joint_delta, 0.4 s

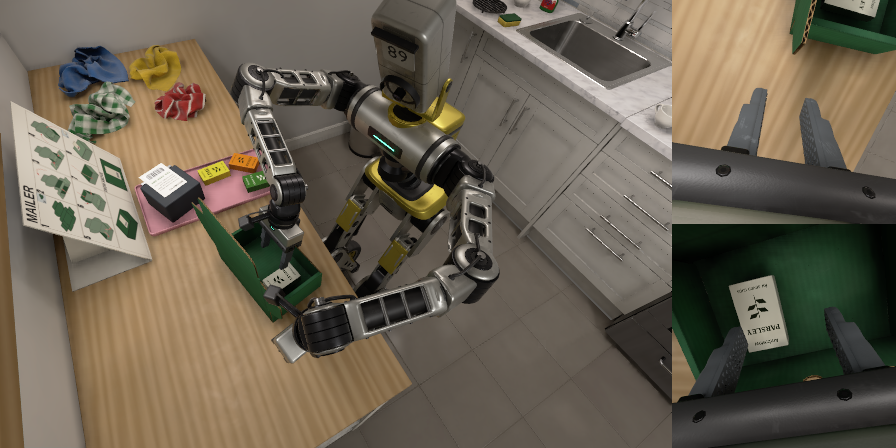R joints 112 9 -108 89 -82 74 78, 478 13 100, 25 0 -97, -2 -100 0, 68. L joints 104 34 -93 53 -63 94 -68, 572 221 179, 0 -37 -93, -100 1 0, 30. Torso joints 357. Base. Camera 700 410 864, -43 -39 -81, -75 66 7

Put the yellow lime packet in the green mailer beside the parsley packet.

R534699477659478507474500 L500500500501500500500500 B500500500
